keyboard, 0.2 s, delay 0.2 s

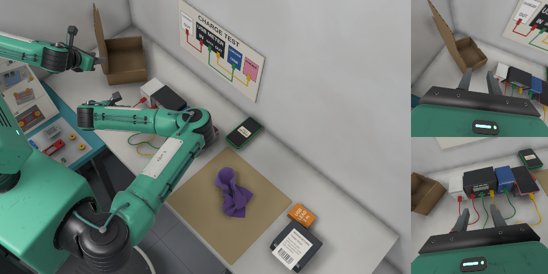R -238 1156 839, 53 64 55, 71 1 -71, 50. L -363 1037 996, 40 64 65, 85 0 -52, 36. Base. Camera 1301, 2 84 54, 100 -2 0

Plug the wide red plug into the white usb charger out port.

esc
